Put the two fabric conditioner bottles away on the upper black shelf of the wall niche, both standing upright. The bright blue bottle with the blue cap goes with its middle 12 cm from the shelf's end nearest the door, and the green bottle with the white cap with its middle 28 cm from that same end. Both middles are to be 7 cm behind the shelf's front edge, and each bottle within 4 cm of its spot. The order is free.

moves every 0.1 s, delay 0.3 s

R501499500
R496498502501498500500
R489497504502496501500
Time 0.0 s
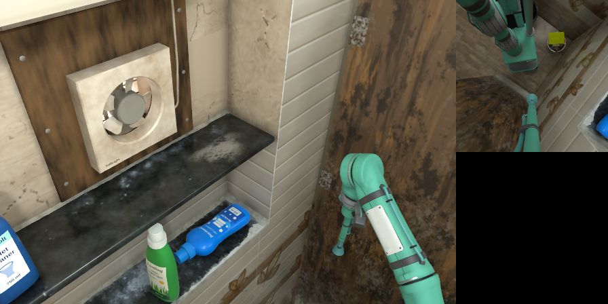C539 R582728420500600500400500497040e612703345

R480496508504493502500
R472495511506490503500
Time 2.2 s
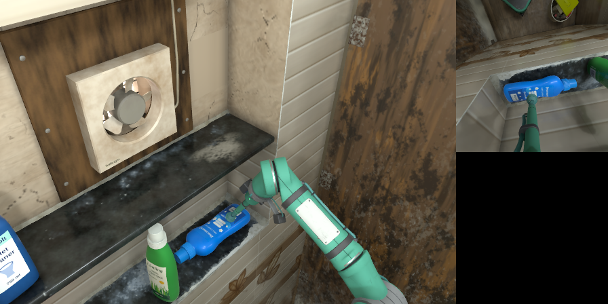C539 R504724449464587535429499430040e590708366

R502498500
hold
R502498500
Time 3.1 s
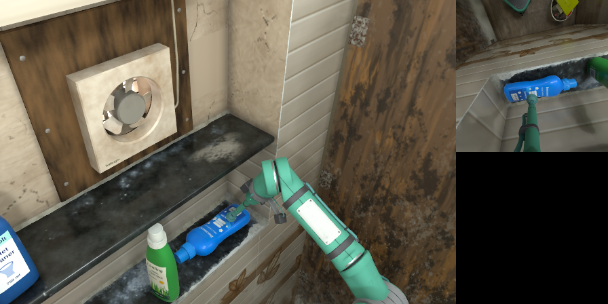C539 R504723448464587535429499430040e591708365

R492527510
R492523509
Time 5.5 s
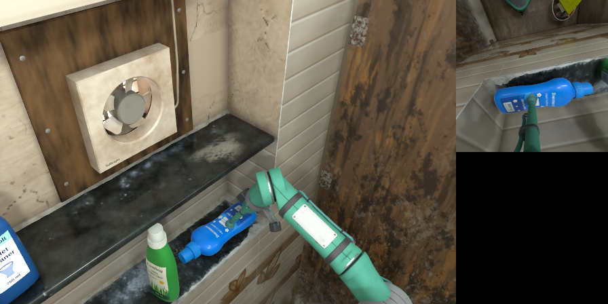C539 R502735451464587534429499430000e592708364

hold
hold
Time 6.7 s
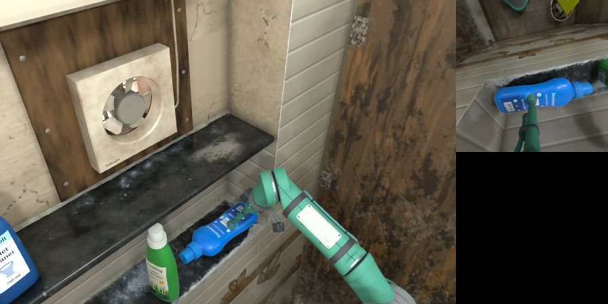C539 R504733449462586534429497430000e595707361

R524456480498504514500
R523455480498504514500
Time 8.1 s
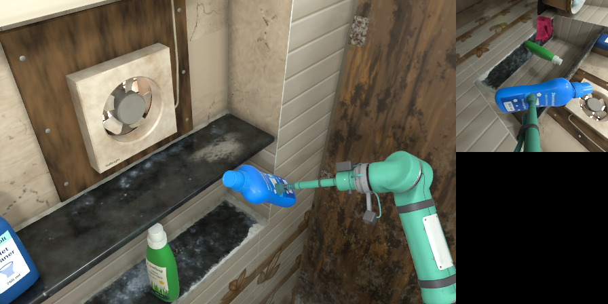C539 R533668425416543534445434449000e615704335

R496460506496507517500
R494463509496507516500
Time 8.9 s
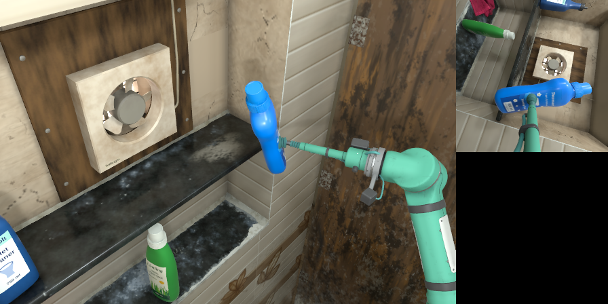C539 R531634430413507548476408470000e615704336

R469496530491509511500
R468500531491509509500
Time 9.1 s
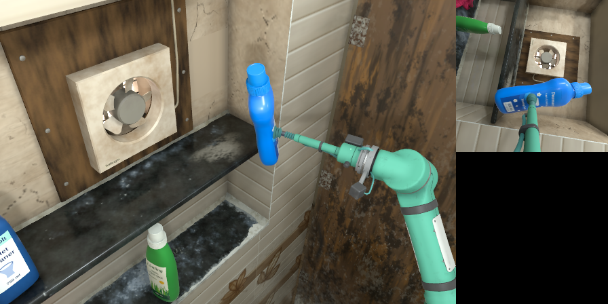C539 R528630434416500554484404476000e615704337

R471504528493507507500
R477505522495505505500
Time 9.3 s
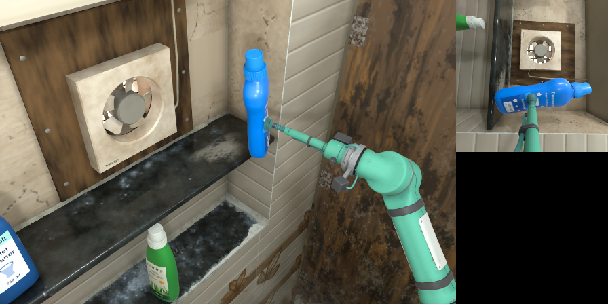C539 R522627439420496560492402484000e615703340

R485507517
R489507512499501501500
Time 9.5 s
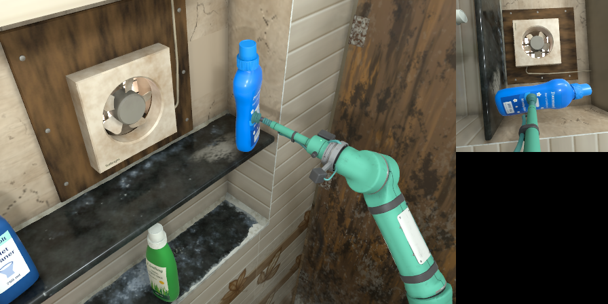C539 R515628446425496566498400492000e611703346

R494505507
hold
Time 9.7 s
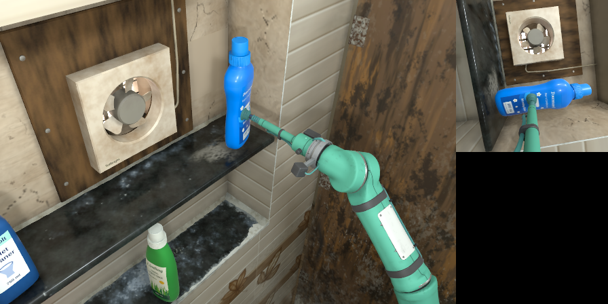C539 R510629451428496569502400496000e607703350

R500499501
hold
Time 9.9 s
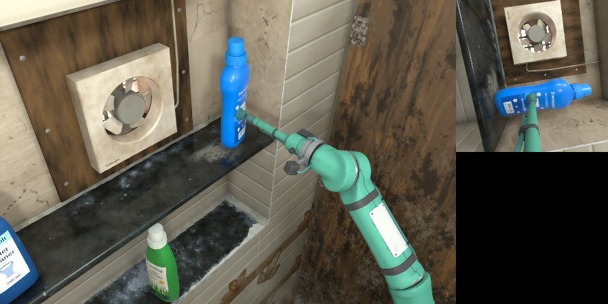C539 R508631453428496569503400497000e606704351

hold
hold
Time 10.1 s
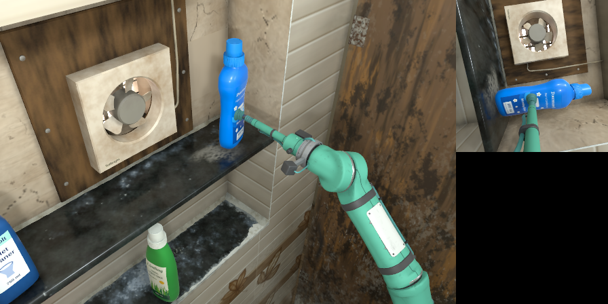C539 R507631454428496569503400497000e606704351

R498499502
R497500503
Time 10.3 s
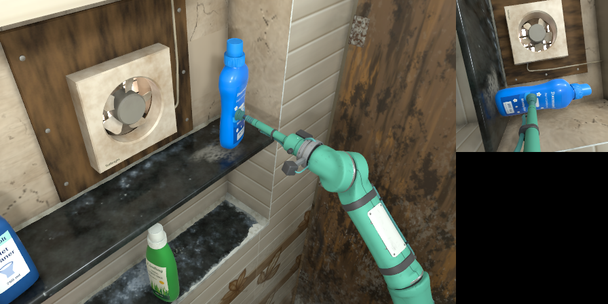C539 R508631453428496569502400497000e606704351

hold
hold
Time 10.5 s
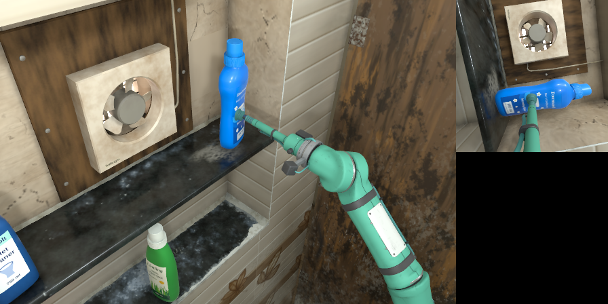C539 R508632453428496569502400497000e606704351

hold
hold
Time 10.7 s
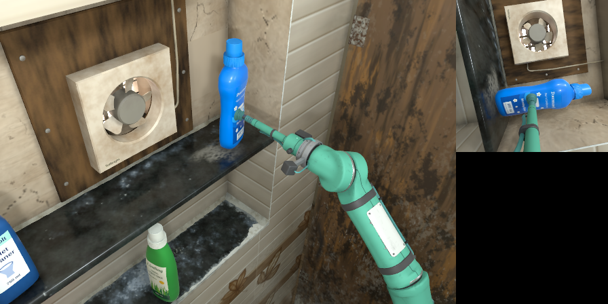C539 R507632454428496569502400497000e606704352

R499501502
R499504502
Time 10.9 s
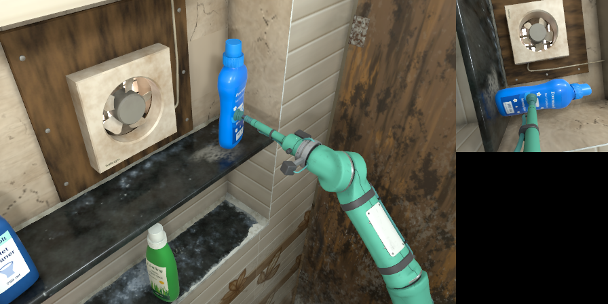C539 R507632454428496569502400497000e606704352

R499505501
R499504501
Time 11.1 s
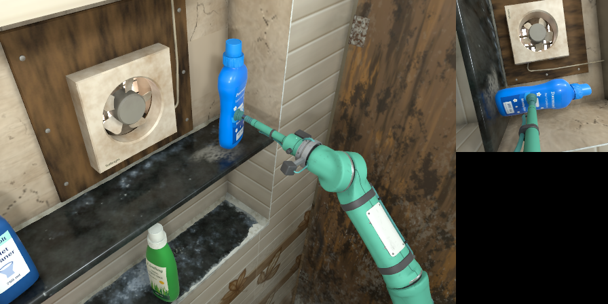C539 R507632454428496569502400497000e606704352

R500504501
R499505502
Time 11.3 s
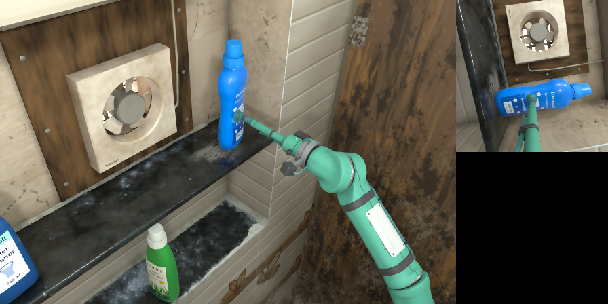C539 R507633454428496569502400497000e607704351

R499499502500500500500
hold
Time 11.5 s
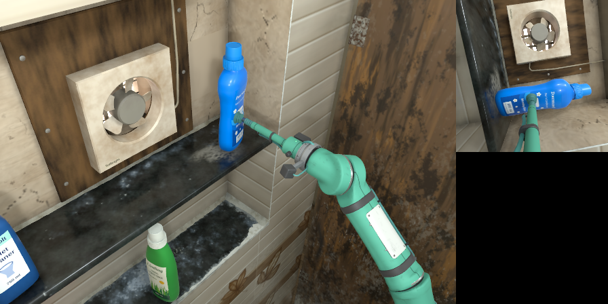C539 R507634454428496569503400497000e608704350

hold
hold
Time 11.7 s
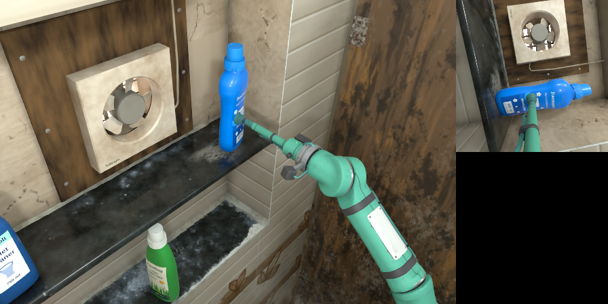C539 R507634454428495569503400496000e609703348

hold
hold
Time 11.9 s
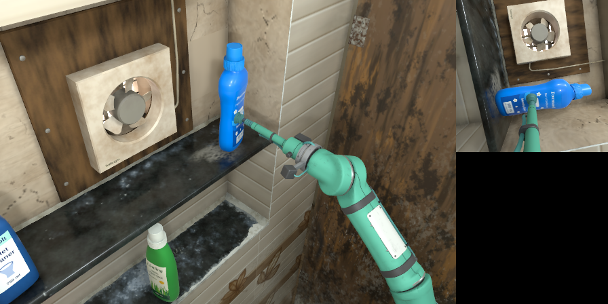C539 R507634454428496569503400497000e608704349

R499499502500501500530
R499500502499501499500
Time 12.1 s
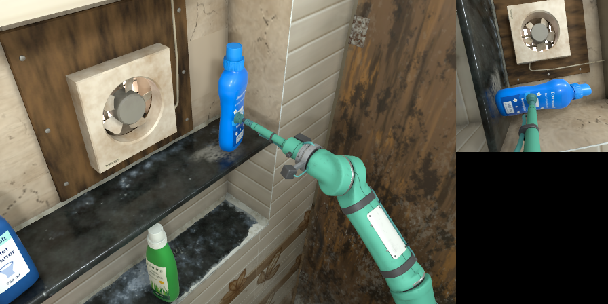C539 R507634454428496569503400497000e608704349

hold
R499500502500500500500
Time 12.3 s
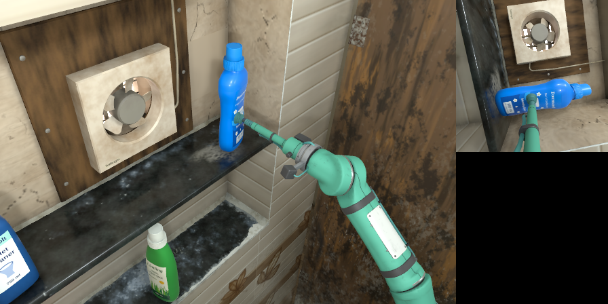C539 R507634454428496569503400497000e608704349

hold
R500501501
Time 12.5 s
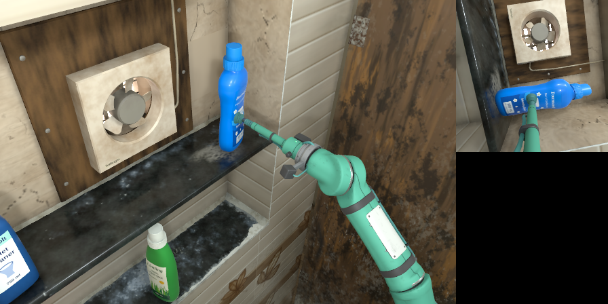C539 R507634454428497570502400498000e607704350

hold
R500501501
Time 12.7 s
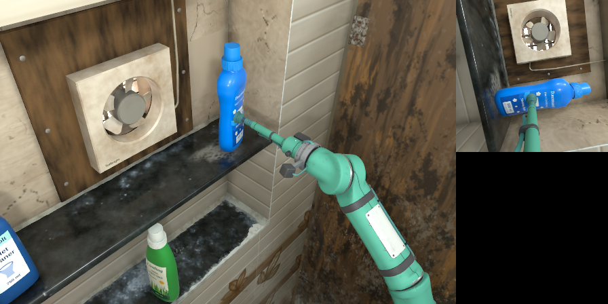C539 R507634454428497570502400497040e608704350

R502501499
R506500495
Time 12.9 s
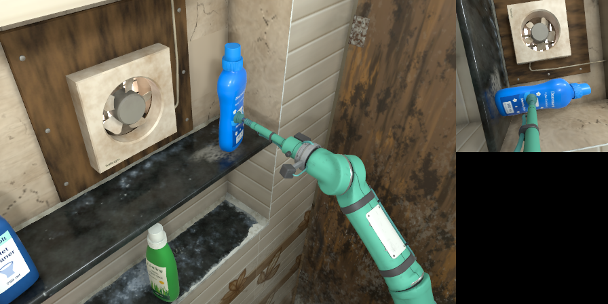C539 R507634454428497570502400497040e608704349

R511499491
R515502484500498500500
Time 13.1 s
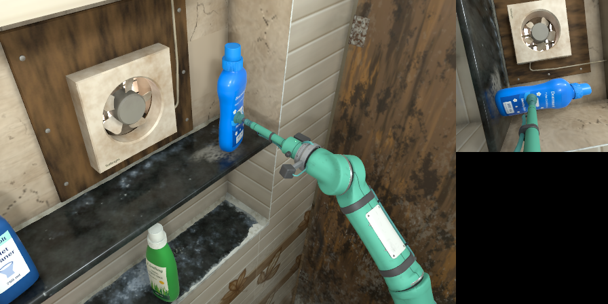C539 R507634454428497570502400497040e608704349

R516508478499496499500
R512514475499493498500
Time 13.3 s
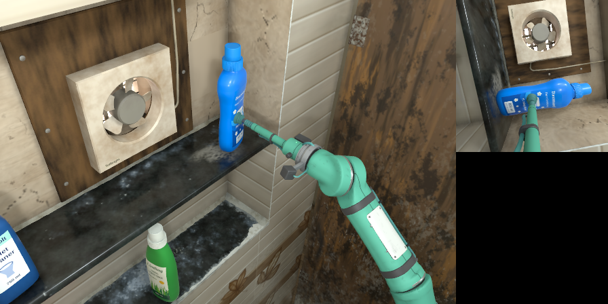C539 R508635453428497570502400498040e609703348

R505520476498489498500
R499524477498486497500
